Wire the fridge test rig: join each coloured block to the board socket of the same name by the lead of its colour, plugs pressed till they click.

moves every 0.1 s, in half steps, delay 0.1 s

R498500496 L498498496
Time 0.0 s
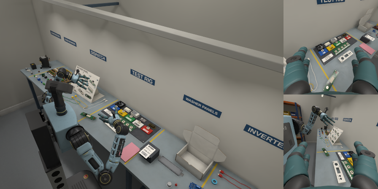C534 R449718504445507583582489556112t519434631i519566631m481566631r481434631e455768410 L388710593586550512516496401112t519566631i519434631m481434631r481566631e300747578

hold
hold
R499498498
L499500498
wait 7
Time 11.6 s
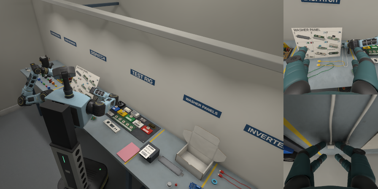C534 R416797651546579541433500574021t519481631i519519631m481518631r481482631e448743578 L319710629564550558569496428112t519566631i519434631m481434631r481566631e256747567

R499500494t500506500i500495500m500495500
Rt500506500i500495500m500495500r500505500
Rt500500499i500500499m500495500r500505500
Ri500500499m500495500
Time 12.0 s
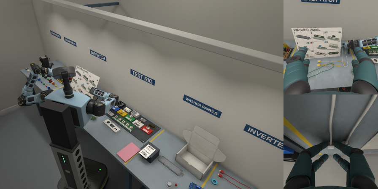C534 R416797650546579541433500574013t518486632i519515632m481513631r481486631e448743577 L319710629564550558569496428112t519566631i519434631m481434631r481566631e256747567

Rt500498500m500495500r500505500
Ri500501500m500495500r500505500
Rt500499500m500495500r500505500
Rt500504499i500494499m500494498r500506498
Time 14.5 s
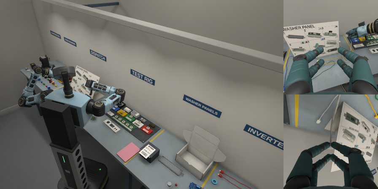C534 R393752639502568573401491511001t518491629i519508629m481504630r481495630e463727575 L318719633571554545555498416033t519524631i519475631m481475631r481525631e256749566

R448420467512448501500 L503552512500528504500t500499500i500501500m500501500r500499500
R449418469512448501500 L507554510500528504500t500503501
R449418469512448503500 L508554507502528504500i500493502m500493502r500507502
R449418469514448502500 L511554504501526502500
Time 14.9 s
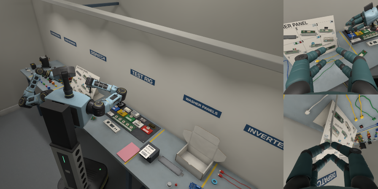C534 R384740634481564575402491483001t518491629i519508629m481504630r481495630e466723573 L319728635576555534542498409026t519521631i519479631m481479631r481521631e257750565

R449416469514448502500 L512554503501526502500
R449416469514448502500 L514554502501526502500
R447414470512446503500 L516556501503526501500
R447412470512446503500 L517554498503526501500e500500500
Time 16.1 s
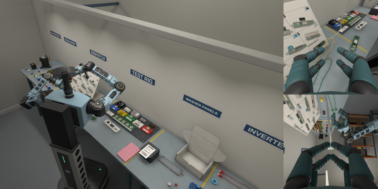C534 R360694622429551549443499418001t518491629i519508629m481504630r481495630e461709575 L327753635583555502501503400030t519523631i519477631m481477631r481523631e258752566

R496374491 L531546487504526503500
R499398494 L533544486504526503500
R502420495 L533544486503526501500
R502440495 L536542487504526503500
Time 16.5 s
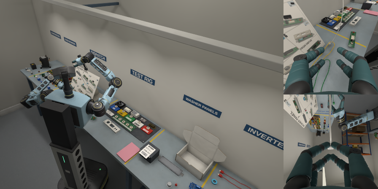C534 R359676622427550546446500416001t518491629i519508629m481504630r481495630e454699576 L332760633582556492487504401030t519523631i519477631m481477631r481523631e258751569

R503452496503500501500 L538540486504528503500
R502458495 L538536486504528503500
R503462496 L539532485502528504500
R501462497 L539528485500526504500
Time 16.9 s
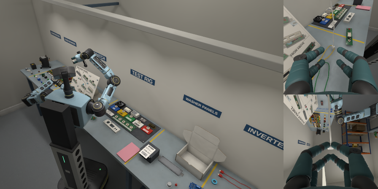C534 R359668621427550547446500416001t518491629i519508629m481504630r481495630e451694575 L337766631580557481473506404030t519523631i519477631m481477631r481523631e259750574

R500462496 L542522486500526504500
R501456497 L542518486499526507500
R503450496e480466487 L542514486499526507500
R503438496e472458485 L540508487497526508500
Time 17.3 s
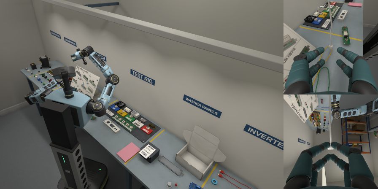C534 R359662622427550547446500416001t518491629i519508629m481504630r481495630e448690575 L343770629575559469459504409030t519523631i519477631m481477631r481523631e262749580

R502428495e466452481 L537504489496524506500
R502428495e462452481 L531500491496520506500
R500438496 L523498493498514505500
R502458495 L515496495
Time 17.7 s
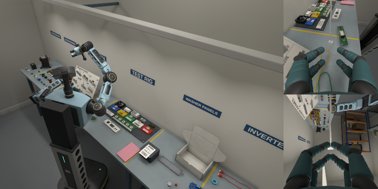C534 R359652622427550547446500416001t518491629i519508629m481504630r481495630e444683572 L348771628568561459448501414030t519523631i519477631m481477631r481523631e268752587

hold
R503488496
hold
hold
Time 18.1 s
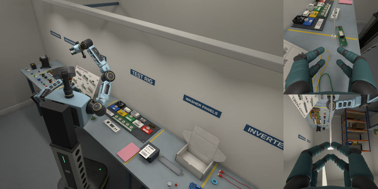C534 R359648621427550547446500416001t518491629i519508629m481504630r481495630e441680570 L349771627566562458446500416030t519523631i519477631m481477631r481523631e270753589

hold
hold
hold
L502498495
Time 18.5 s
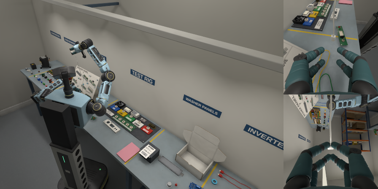C534 R359648622427550547446500416001t518491629i519508629m481504630r481495630e441680570 L350771627566562458446500416030t519523631i519477631m481477631r481523631e270753589

hold
L502498495
hold
hold
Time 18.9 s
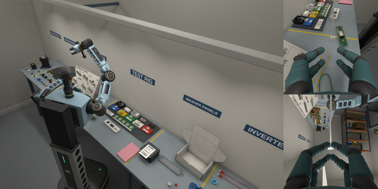C534 R359648622427550547446500416001t518491629i519508629m481504630r481495630e441680570 L350771627566562458446500416030t519523631i519477631m481477631r481523631e269753589

hold
hold
hold
hold
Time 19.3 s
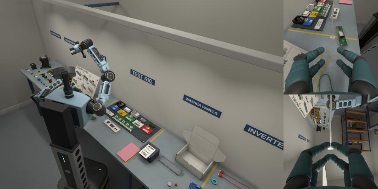C534 R359648622427550547446500416001t518491629i519508629m481504630r481495630e441680570 L350771627566562458446500416030t519523631i519477631m481477631r481523631e269753589

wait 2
L514504488499506498500
L530510479501510497500
L549518467501518497500
L560524459503520496500
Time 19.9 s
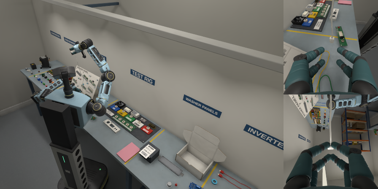C534 R359648622427550547446500416001t518491629i519508629m481504630r481495630e441680570 L351771626566561456445500417030t519523631i519477631m481477631r481523631e270754590

L558522460503520496500
L549518467503516496500
L530510479
hold
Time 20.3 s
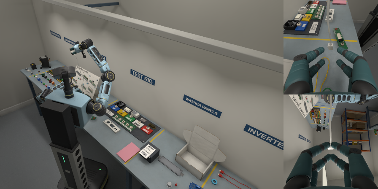C534 R359648622427550547446500416001t518491629i519508629m481504630r481495630e441680570 L359775621562561451437502423030t519523631i519477631m481477631r481523631e275758592

L505500493500502500500
hold
hold
hold
L510508493501502502500t500497499i500504499m500504499r500496499
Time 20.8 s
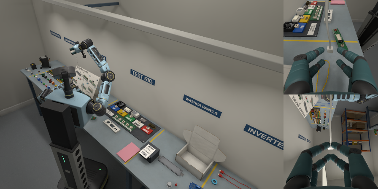C534 R359648622427550547446500416001t518491629i519508629m481504630r481495630e441680570 L361775619561561449435503424030t519523631i519477631m481477631r481523631e277759592

L516516488t500489497i500516495m500516495r500484495
L522520485502502504500t500496499i500505499m500505499r500495499
L520520486499502503500t500488496i500518494m500518494r500482494
L514512488501502502500t500503502i500495503m500495503r500505503
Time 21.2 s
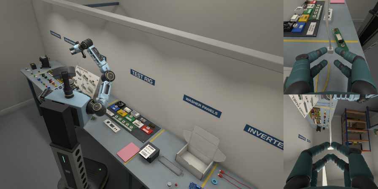C534 R359648622427550547446500416001t518491629i519508629m481504630r481495630e441680570 L363777618560561449434502425014t519516629i519486628m481486628r481514628e278760592

Lt500504502
hold
Lt500497501i500502502m500502502r500498502
Li500504500m500504500r500496500
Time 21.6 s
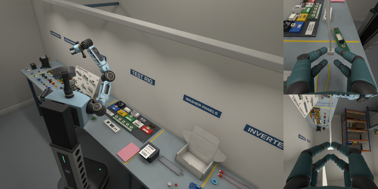C534 R359648622427550547446500416001t518491629i519508629m481504630r481495630e441680570 L364779617560562448433502425019t519519631i519483631m481483631r481517631e279760592

Li500505500m500505500r500495500
Lt500495500i500506500m500506500r500494500
L501500497t500495500
Lt500495500i500506500m500505500r500495500
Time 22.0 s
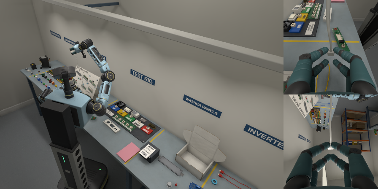C534 R359648622427550547446500416001t518491629i519508629m481504630r481495630e441680570 L364779617560562448433502425010t519513631i519487631m481487631r481513631e279760592

Lt500495500i500506500m500506500r500494500
Lt500499500i500501500m500506500r500494500
Li500501499m500506499r500494499
Lm500507499r500494499
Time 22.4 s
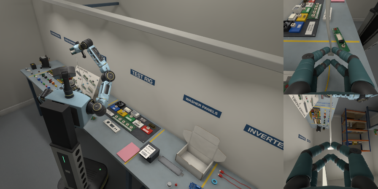C534 R359648622427550547446500416001t518491629i519508629m481504630r481495630e441680570 L364779617560562448433502425003t519510632i519491632m481493632r481507632e279760592

Lt500493497i500511495m500509495r500491495
Lt500483492i500525487m500523486r500477486
Lt500475485i500536475m500534474r500466474
Lt500474484i500538472m500536472r500464472
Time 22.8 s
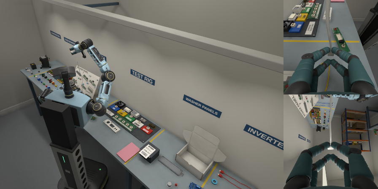C534 R359648622427550547446500416001t518491629i519508629m481504630r481495630e441680570 L364779617560562448433502425001t519509631i519491631m481495632r481506632e279760592

hold
hold
R512502501494508505500 L503492501500496500500
R522504505487518509500 L502484504500490500500
R539510512477532516500 L503474510500480500500
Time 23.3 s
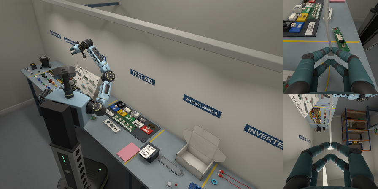C534 R359648622427550547445499417001t518491629i519508629m481504630r481495630e441680570 L364779617560562449434502425000t519508631i519492631m481495631r481505631e279760592

R552512519470544521500 L503468512500474500500
R560516522466550526500 L503462514500470500500
R562518523466554530500 L503460516499468498500
R565522524464556531500 L504458518499466498500
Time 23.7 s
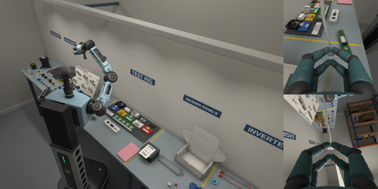C534 R367650625433550555429480432001t518491629i519508629m481504630r481495630e445681570 L365774620566562457444502417000t519508631i519492631m481495631r481505631e276759591

R564524522465556533500 L503458516499466498500
R566526521466554535500e548512488 L503458516499466498500
R565528519468554536500 L503458516499468498500e476478492
R567528518469554537500 L503460516499468498500
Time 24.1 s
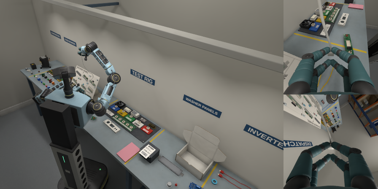C534 R376654629442550564419457460001t518491629i519508629m481504630r481495630e452683569 L365768623573561469460502408000t519508631i519492631m481495631r481505631e272757589

R566530517470554539500 L503458516501468497500
R566532517470554539500 L503458516501466497500
R565536515471554541500 L503458516501466497500
R564538513472554543500 L505458515499466498500
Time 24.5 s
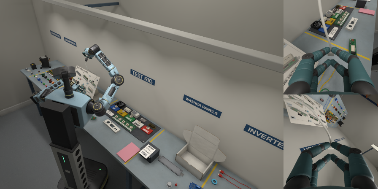C534 R386659633451549572423437491001t518491629i519508629m481504630r481495630e460686567 L366762626578560482476502403000t519508631i519492631m481495631r481505631e269753588

R565538510475554544500 L506458517500466500500
R565540510475554544500 L505458515500468500500
R564542509475554545500 L506458517500468500500
R563544507478552546500 L505458515499468498500
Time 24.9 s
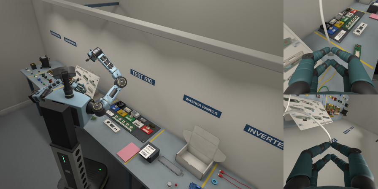C534 R396665635461550578441422521001t518491629i519508629m481504630r481495630e466689565 L366756629580560496494502400000t519508631i519492631m481495631r481505631e266750587

R563546505478552546500 L503458516501466497500
R563546505481552547500 L503458516501466497500
R563548502481552547500 L505458515501466497500
R563550501482552549500e540528476 L505458515501466497500
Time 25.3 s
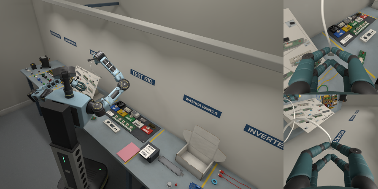C534 R406672637471550582471414542001t518491629i519508629m481504630r481495630e472693563 L367750633580560510511502401000t519508631i519492631m481495631r481505631e265747588

R562552499483552551500 L506458517501466497500
R560554495484552550500 L506458517499468498500
R559554493485550552500 L505458515499468498500
R556556492487550551500 L505458515499468498500
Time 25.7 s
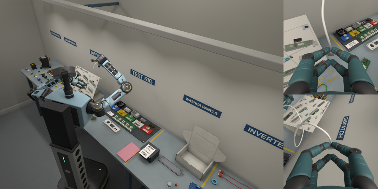C534 R415680637480551584506415553001t518491629i519508629m481504630r481495630e478698559 L368743636577559524528501404000t519508631i519492631m481495631r481505631e264744589

R556556491488550553500 L505460515501466497500
R554558487488550553500 L506458517502466499500
R555558484488550553500 L506458517502466499500
R552560483490550552500 L506458517502466499500
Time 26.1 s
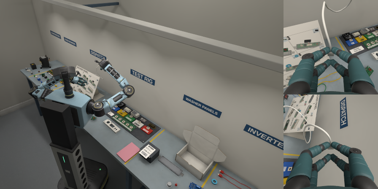C534 R424689636488552585543425551001t518491629i519508629m481504630r481495630e483704556 L368737639572558537545501411000t519508631i519492631m481495631r481505631e266743593

R551560482491550554500 L506458517501466497500
R548562481492550553500 L505458515499466498500
R547562477493550555500 L503458516499466498500
R545564474493550555500 L503458516499466498500
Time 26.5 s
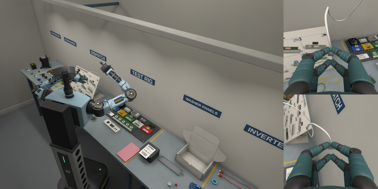C534 R432698634495553585573444539001t518491629i519508629m481504630r481495630e487710551 L369731642565558549560500420000t519508631i519492631m481495631r481505631e271742598

R542564473493550555500 L506458517502468499500
R541564469496548555500e524532457 L506458517502468499500
R538562468496548555500 L506458517502468499500
R535560467497546553500 L505460515499468498500
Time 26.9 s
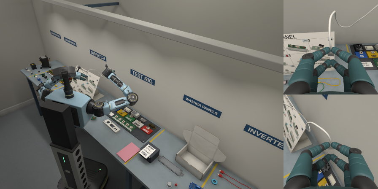C534 R439708630502555584593469518001t518491629i519508629m481504630r481495630e491715546 L370725646556558559573500431000t519508631i519492631m481495631r481505631e278740605

R529556468497544548500 L504462513499470498500
R523546473497536539500 L503468512500474500500
R516534479497526530500 L502476508502480499500
R508520485498516519500 L500486504
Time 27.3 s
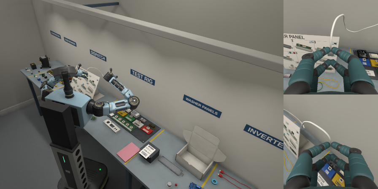C534 R443717625506557582600493497001t518491629i519508629m481504630r481495630e494720539 L370720648547558567582499443000t519508631i519492631m481495631r481505631e285737611

hold
L499496498
hold
hold
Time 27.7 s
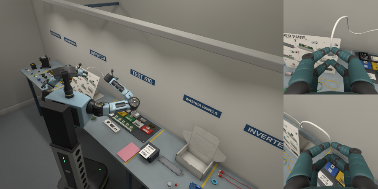C534 R444719624507558581600500492001t518491629i519508629m481504630r481495630e494721538 L370718649544557569584499446000t519508631i519492631m481495631r481505631e287736612

hold
hold
hold
R499498498501500502500 L497500499
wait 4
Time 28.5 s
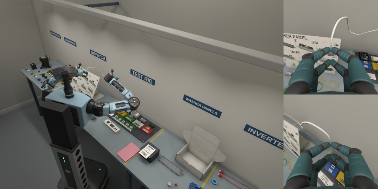C534 R444718624506558581600500492001t518491629i519508629m481504630r481495630e495721537 L370719649544557569584499446000t519508631i519492631m481495631r481505631e287736612

B498498498
B491494490
R500498496502500499500 B480487480
B469480469
R504496485 L506492484501500502500 B460474460
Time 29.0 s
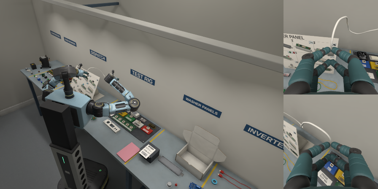C534 R447719620509558581599500489001t518491629i519508629m481504630r481495630e496721530 L374719646546557567583499444000t519508631i519492631m481495631r481505631e291736610

B452470452
B446467447
B443465444
R497498499 B443465442
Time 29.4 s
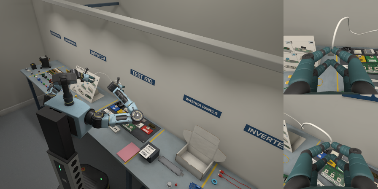C534 R465719585519557580597500477001t518491629i519508629m481504630r481495630e502721491 L396719621554558561575500434000t519508631i519492631m481495631r481505631e309736598

B444466443
B447468446
B452470452
B460474460
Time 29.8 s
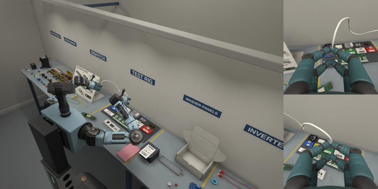C534 R481719541532557576592500461001t518491629i519508629m481504630r481495630e501721443 L418718588563558551563500422000t519508631i519492631m481495631r481505631e328736580

B469480469
B479487479
B490494490
hold
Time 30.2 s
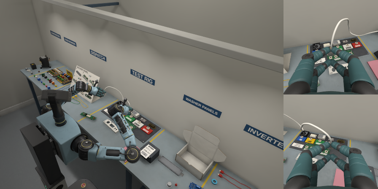C534 R486718514539557572588500453001t518491629i519508629m481504630r481495630e497721415 L429718566568558545555500417000t519508631i519492631m481495631r481505631e338736567

hold
hold
hold
hold
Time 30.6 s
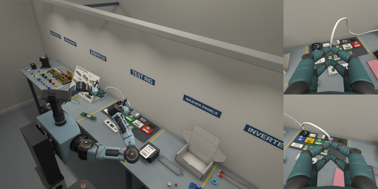C534 R486719515539557572588500452001t518491629i519508629m481504630r481495630e497721414 L429719568568558545555499416000t519508631i519492631m481495631r481505631e338736567

hold
hold
hold
R504516513500502500500 L504514503500498500500
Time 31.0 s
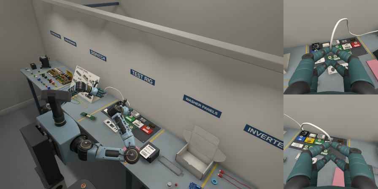C534 R486718514539557572588500452001t518491629i519508629m481504630r481495630e497721414 L429718566568558545555500416000t519508631i519492631m481495631r481505631e338736567

R509536527498504501500 L510528506498496501500
R520562550498508501500 L519552511499492503500
R528584571496512502500 L528570517497490504500
R533598586496514502500 L533582522497490504500
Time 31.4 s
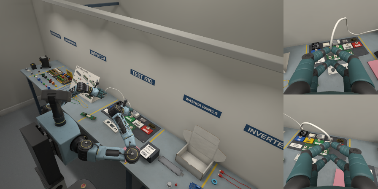C534 R487723517540558571587500451001t518491629i519508629m481504630r481495630e497723416 L430722567567558546556500417000t519508631i519492631m481495631r481505631e338737566

R536604592496514500500 L536588523495488504500
R535606594496514500500e489536577 L536588523495488504500
R537606593496516500500 L535588521495488504500
R537606593496516500500 L535590521497488504500e514528488
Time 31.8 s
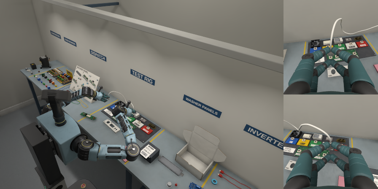C534 R493738531545560566583500445001t518491629i519508629m481504630r481495630e496729427 L435735571563561548561499421000t519508631i519492631m481495631r481505631e340743565

R537606593496516502500 L535590521497488504500
R537608593496514502500 L535590521497488504500
R536610592496514502500 L533588522497488504500
R534612588497514499500 L535588521497488504500
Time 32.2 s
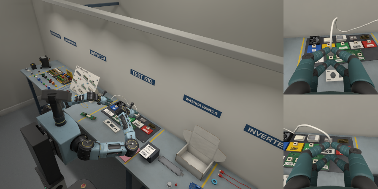C534 R499754545549562561578499438001t518491629i519508629m481504630r481495630e493734439 L441749575558563551566499425000t519508631i519492631m481495631r481505631e342747563

R531614583497514499500e451534582 L535588521497488504500
R527614574497512499500e450530576 L535586521497490504500
R524610562498510501500 L531580518497490504500
R517594543 L525564515497492504500
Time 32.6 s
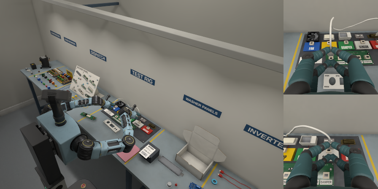C534 R505771559553564556574498432001t518491629i519508629m481504630r481495630e486740452 L447762579554565554571500430000t519508631i519492631m481495631r481505631e346752560

R511572526500504500500 L519548511
R505546511 L510528506499496503500
hold
hold
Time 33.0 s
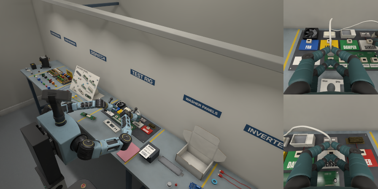C534 R507784565554565553572497430001t518491629i519508629m481504630r481495630e481744458 L450771581550567555573500432000t519508631i519492631m481495631r481505631e349755559

hold
hold
hold
hold
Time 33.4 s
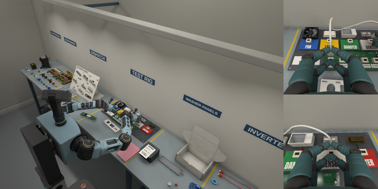C534 R507785565555564553572497430001t518491629i519508629m481504630r481495630e480744458 L450772581550567555574500432000t519508631i519492631m481495631r481505631e349755558

hold
L501498497
hold
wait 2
L499498498
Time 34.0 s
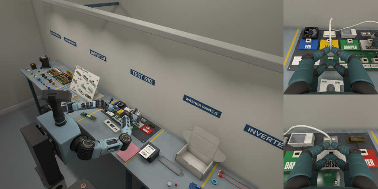C534 R507785565555564554572497430001t518491629i519508629m481504630r481495630e480744458 L450772581550567555574500432000t519508631i519492631m481495631r481505631e349755558

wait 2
R498498492504500503500
R498496487507498505500
hold
R499498489
hold
